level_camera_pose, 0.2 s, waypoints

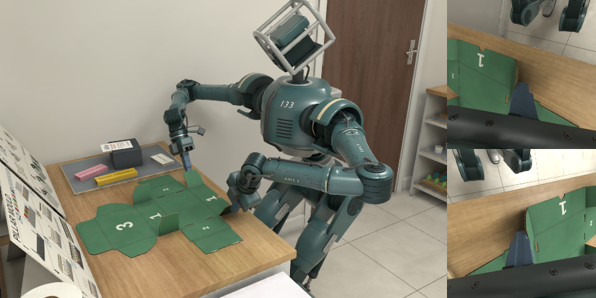R -132 668 1367, 25 87 -42, 45 -49 -75, 0. L 25 667 1111, -25 87 43, 45 49 -74, 0. Base. Camera 709, -1 39 92, 100 1 0
R467667592525587458545451425000 L506667528475587543545549426000 B500500500

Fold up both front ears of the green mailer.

R469665587524589462547455424000 L503665533477590538546545423000
